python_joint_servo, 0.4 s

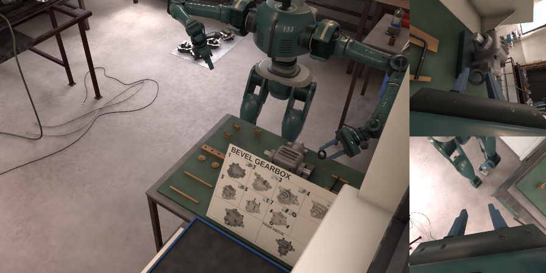R joints 104 69 -93 124 -61 95 -87, 306 -236 1067, -27 19 -94, 58 81 0, 48. L joints 87 89 -110 90 -14 38 -45, 485 426 982, 65 -62 -44, -19 -70 69, 38. Torso joints 425. Base. Camera 1679 656 2157, -60 -40 -69, -55 84 -1
right.servo_j([1.818, 1.203, -1.624, 2.167, -1.062, 1.655, -1.516])
right.gripper.move(0.048)
left.servo_j([1.510, 1.557, -1.913, 1.573, -0.242, 0.671, -0.779])
left.gripper.move(0.038)
torso.move(0.425)
base.move(0.000, 0.000, 0.000)

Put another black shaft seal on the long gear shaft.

right.servo_j([1.814, 1.203, -1.627, 2.168, -1.066, 1.651, -1.518])
left.servo_j([1.543, 1.425, -1.886, 1.369, -0.106, 0.735, -0.271])
left.gripper.move(0.000)
torso.move(0.427)
